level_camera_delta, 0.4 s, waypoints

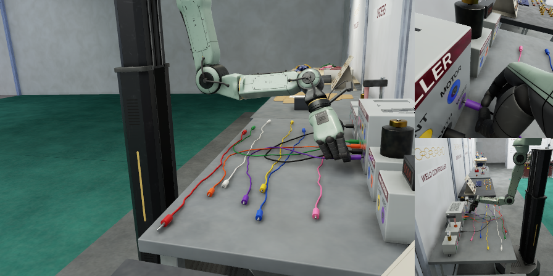R 390 333 941, 43 90 -3, -34 13 -93, 0, tips 21 45 129, 25 65 131, 9 53 77, -14 51 69. Base. Camera 364, -1 25 97, 100 5 0

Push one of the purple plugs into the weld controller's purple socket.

R515496497500500499501t502507496i502492496m500500499r500501498 B500500500
